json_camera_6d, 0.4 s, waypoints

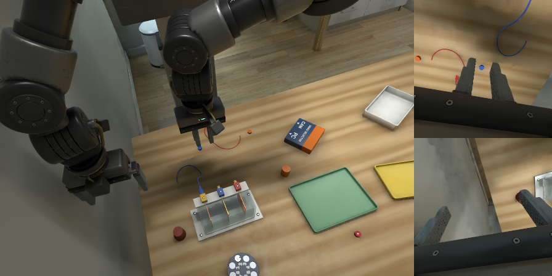R -200 121 542, 10 60 79, 97 -25 7, 110. L -7 5 643, 10 61 79, -96 26 -8, 24. Base. Camera 637, -10 -60 -79
{"right": {"position": [-0.200, 0.121, 0.542], "rotation": [-0.237, -0.758, 0.608, 0.966, -0.248, 0.067], "gripper": 0.110}, "left": {"position": [-0.007, 0.005, 0.643], "rotation": [0.254, 0.748, -0.614, -0.962, 0.259, -0.083], "gripper": 0.024}, "base": [0.000, 0.000, 0.000]}

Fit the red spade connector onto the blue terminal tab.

{"right": {"position": [-0.200, 0.121, 0.542], "rotation": [-0.237, -0.757, 0.609, 0.966, -0.248, 0.067], "gripper": 0.110}, "left": {"position": [0.009, -0.080, 0.730], "rotation": [0.178, 0.768, -0.615, -0.979, 0.204, -0.028], "gripper": 0.024}, "base": [0.000, 0.000, 0.000]}
